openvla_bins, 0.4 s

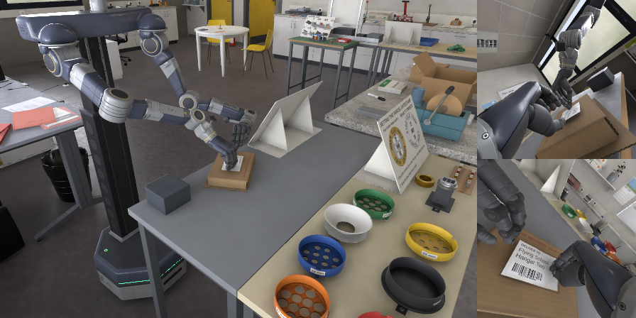R -35 26 1297, 13 88 46, 93 5 -36, 0, tips 14 48 122, 21 52 126, 5 49 125, -12 51 122, -27 53 109. L -12 -60 1390, -17 92 -36, 12 38 92, 23, tips 15 -28 124, 21 -66 125, 4 -66 125, -12 -66 122, -28 -69 109. Base. Camera 730, 1 -86 -50

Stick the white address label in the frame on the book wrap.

131 110 143 128 128 128 1 128 128 128 128 127 128 128 128 128 128 128 128 128 128 128 133 84 135 128 128 128 103 128 133 128 128 123 128 128 123 128 128 123 128 128 123 128 128 128 128
